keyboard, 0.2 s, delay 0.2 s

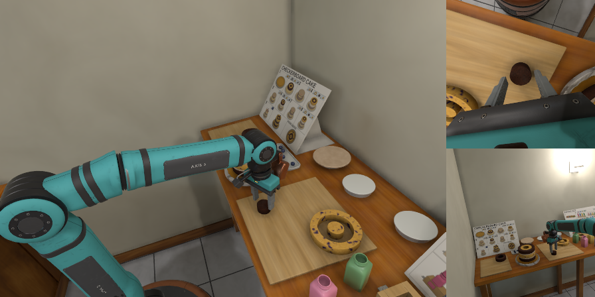R 35 649 605, 0 100 0, -68 0 74, 56. Base. Camera 702, -9 56 82, 99 16 0

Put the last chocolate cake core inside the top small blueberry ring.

-
